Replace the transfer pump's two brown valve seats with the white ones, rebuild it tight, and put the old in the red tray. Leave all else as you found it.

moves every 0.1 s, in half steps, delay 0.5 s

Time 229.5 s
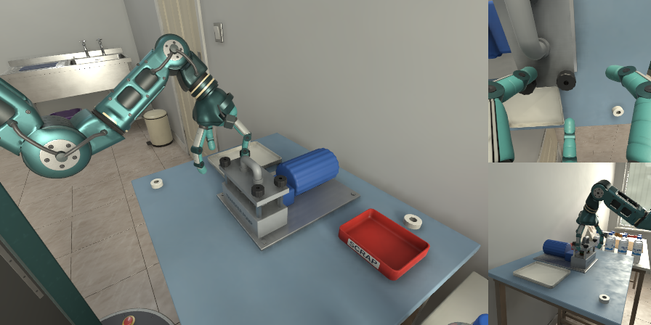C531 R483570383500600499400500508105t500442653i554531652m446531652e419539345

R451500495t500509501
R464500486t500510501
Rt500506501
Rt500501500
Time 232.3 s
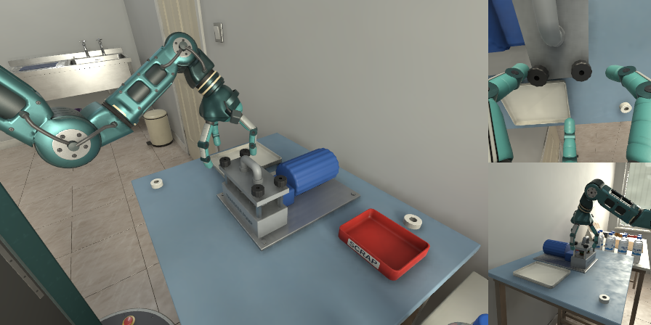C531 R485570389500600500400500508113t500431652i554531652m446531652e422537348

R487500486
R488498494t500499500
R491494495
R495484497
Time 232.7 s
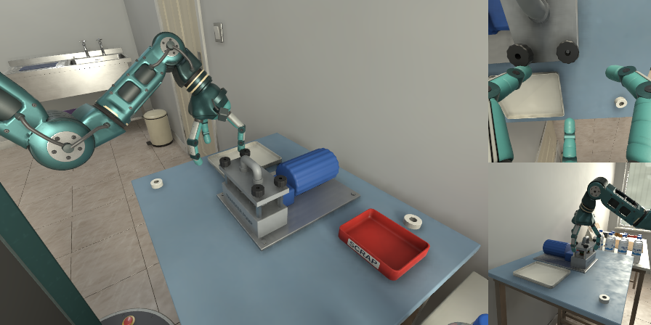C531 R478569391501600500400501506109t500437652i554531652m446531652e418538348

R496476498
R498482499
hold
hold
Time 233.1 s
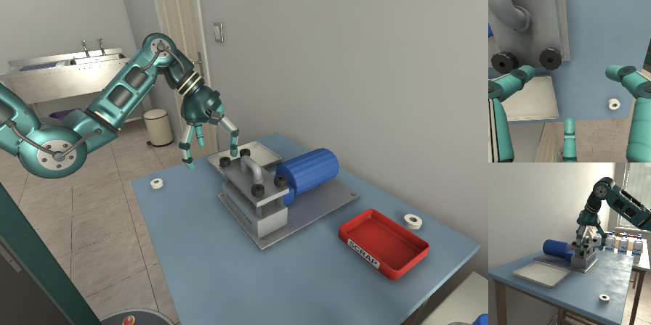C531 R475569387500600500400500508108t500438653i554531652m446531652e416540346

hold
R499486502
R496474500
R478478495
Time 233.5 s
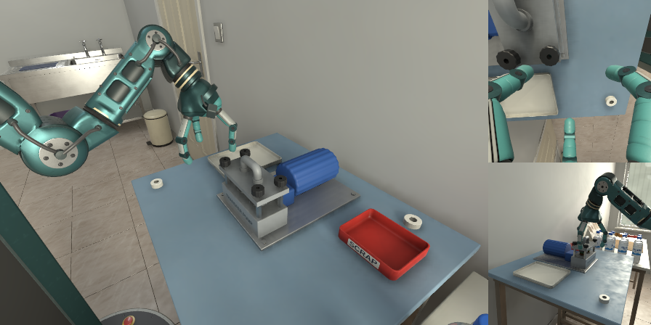C531 R474566387500600500400500508109t500437653i554531652m446531652e416539346

R459490492
R456516493
R465538493
R479542496
R495534497
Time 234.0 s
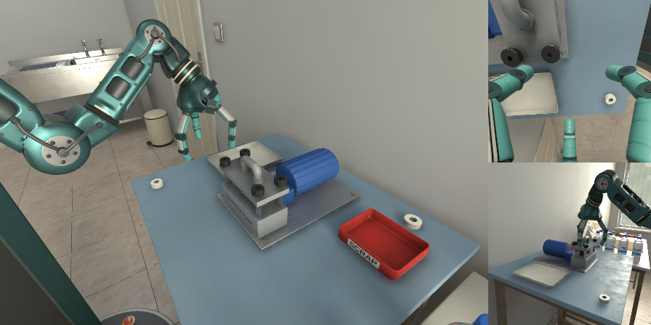C531 R474563387500600500400500508109t500437653i554531652m446531652e417539347

R499518493
R498506486
hold
hold
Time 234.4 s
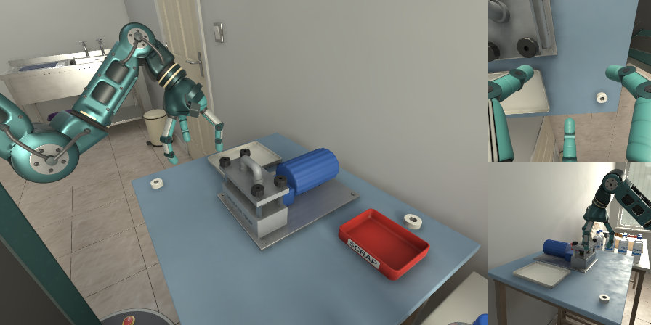C531 R465566386501600500400501508109t500437653i554531652m446531652e411542344

hold
hold
hold
hold
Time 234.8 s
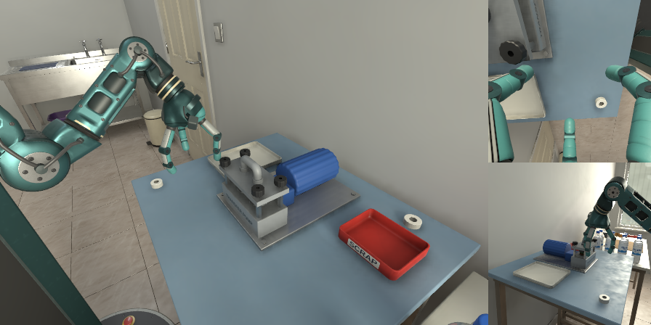C531 R464570384500600500400500508109t500437653i554531652m446531652e409543341

R501500498
R502500496
hold
hold
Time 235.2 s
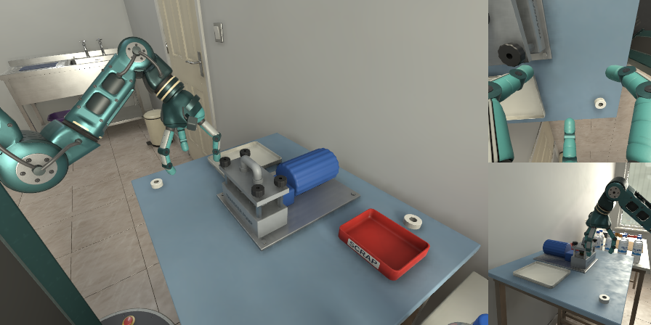C531 R464570384500600500400500508109t500437653i554531652m446531652e408543340

hold
R501500480
R504500462
R517498462
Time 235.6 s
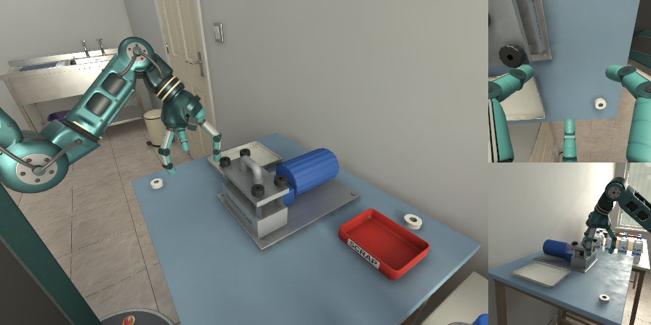C531 R464570383500600500400500508109t500437653i554531652m446531652e409543340

R530498473
R539500493
R539500516
R526500533t500496499
R509500545t500495499
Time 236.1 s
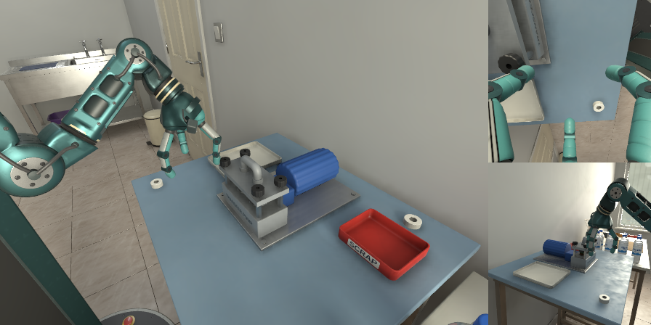C531 R465570379500600500400500507107t500439653i554531652m446531652e408544338

R487500543
R468500531t500503500
R458498508t500506501
R457498487t500508501
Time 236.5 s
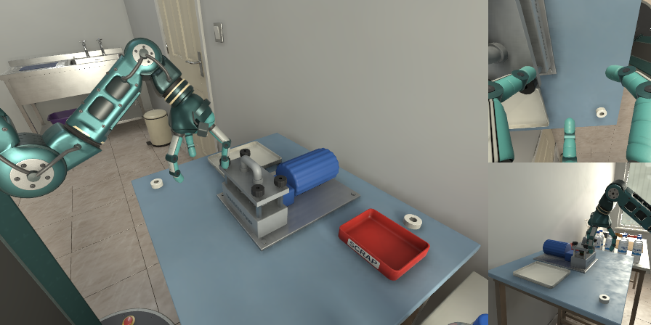C531 R471570376500600499400500509107t500440653i554531652m446531652e411543339

R470500467t500510502
R488500453t500507501
R512502454t500503501
R530502473t500499500
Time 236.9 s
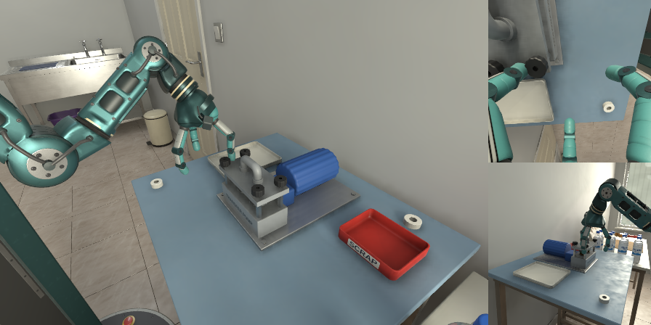C531 R471570384501600500400501508113t500430651i554531652m446531652e412542342

R536502496t500497500
R535500516t500496499
R524498532t500495499
R509498545t500495499
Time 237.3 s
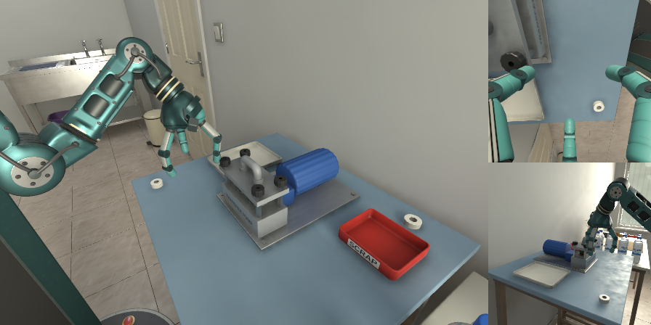C531 R465570379501600500400501506107t500440653i554531652m446531652e408544338

R486500545
R468500533
R459500510t500506501
R457500487t500509501
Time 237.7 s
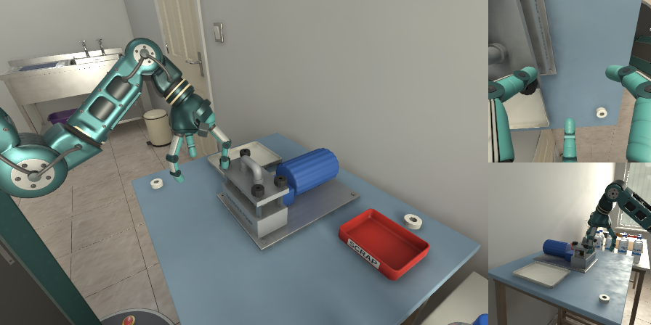C531 R472570376500600499400500509106t500441653i554531652m446531652e411543338

R467500468t500511501
R486500452t500508501
R510500454t500503501
R530500473t500499500
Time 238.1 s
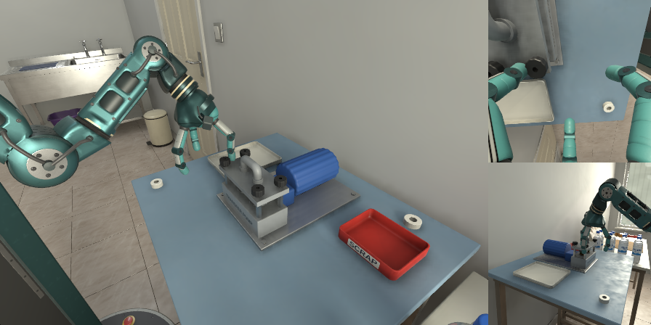C531 R471570384501600500400501508113t500430651i554531652m446531652e412542342

R538502497t500497500
R534502517t500496499
R522498532t500495500
R509498545t500495500
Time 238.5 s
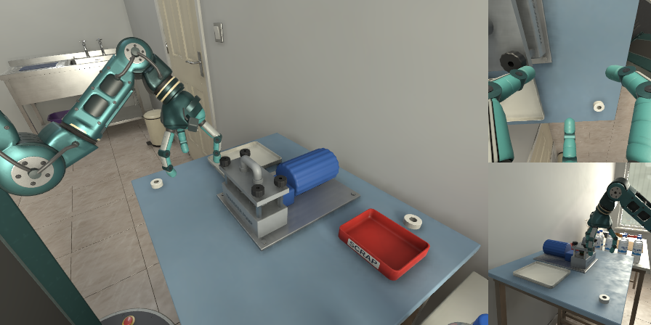C531 R465570379501600500400501506106t500440652i554531652m446531652e408544338

R487500543
R468500533t500503500
R458500512t500506500
R456500489t500509501
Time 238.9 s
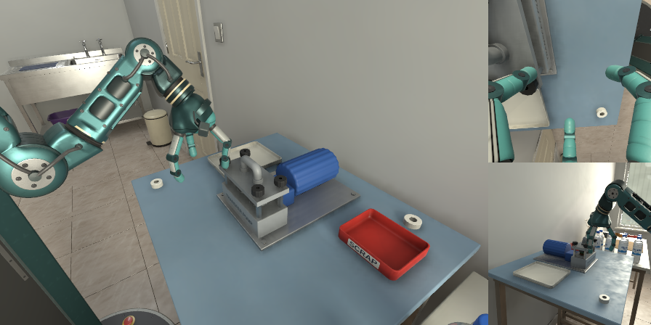C531 R472570376500600499400500509106t500441653i554531652m446531652e411543338

R468500466t500510501
R486500452t500508501
R512502454
R530502473t500499500
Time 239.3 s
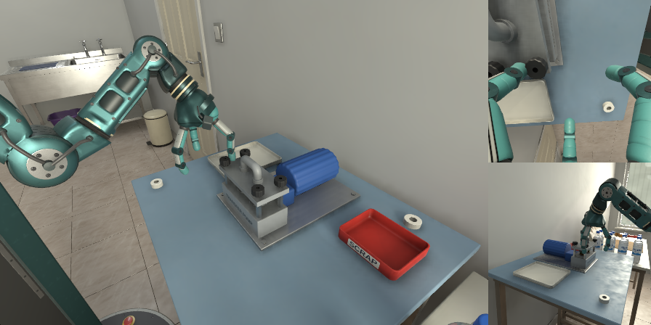C531 R471570384501600500400501508113t500430652i554531652m446531652e412542342

R536502496t500497500
R534500517t500496500
R524498532t500495499
R509498545
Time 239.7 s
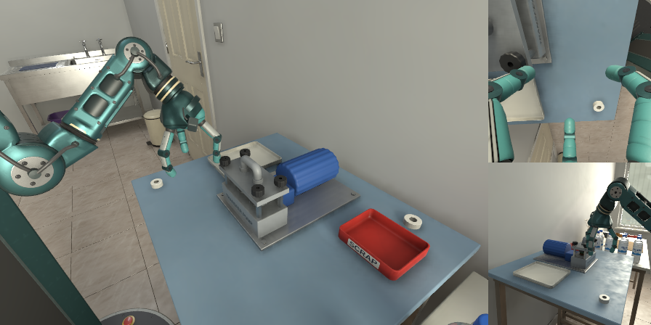C531 R465570379501600500400501507107t500440653i554531652m446531652e408544338

R487500543
R468500531
R459500510t500506501
R456500489t500509501
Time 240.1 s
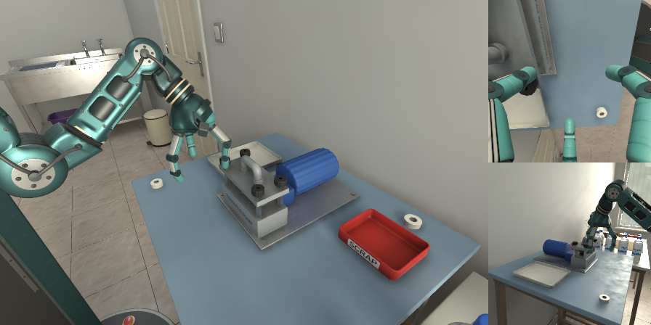C531 R472570376500600499400500509106t500441653i554531652m446531652e411543338

R465500467t500511502
R484500452t500509501
R510500454t500504501
R530500473t500499500
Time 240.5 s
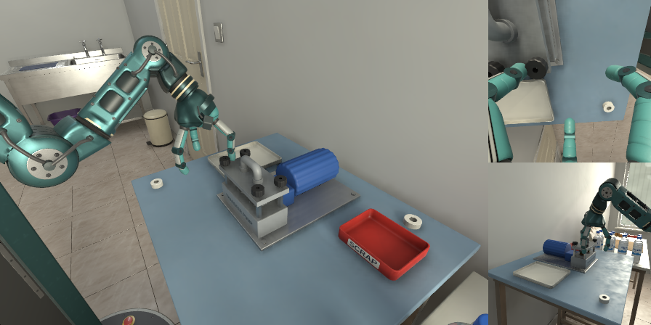C531 R471570384500600500400500508113t500430651i554531652m446531652e412542342

R538502497t500497500
R534502517t500496499
R522498532t500495499
R509498545t500495499
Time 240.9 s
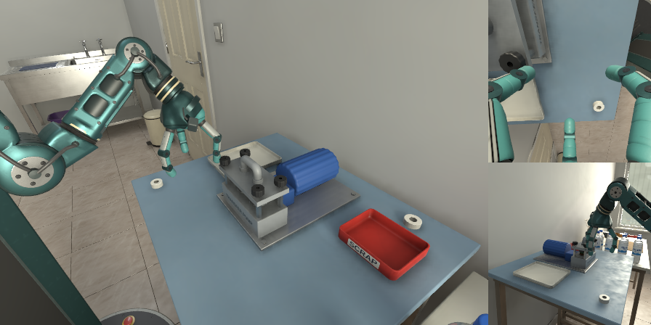C531 R465570379501600500400501506107t500440653i554531652m446531652e408544338

R487500543
R468500533t500503501
R455500513t500506501
R451500495t500510501
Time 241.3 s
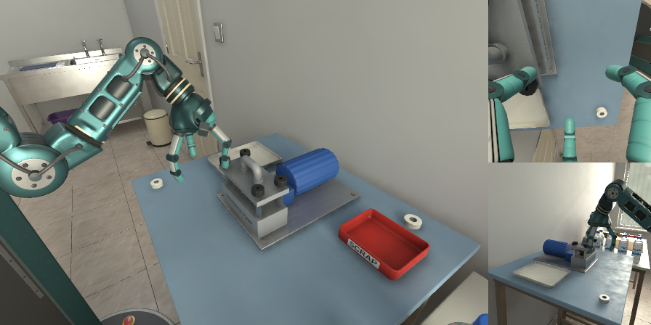C531 R472570376500600499400500509106t500441653i554531652m446531652e411543338

R464500486t500512501
Rt500508501
Rt500501500
Rt500498500
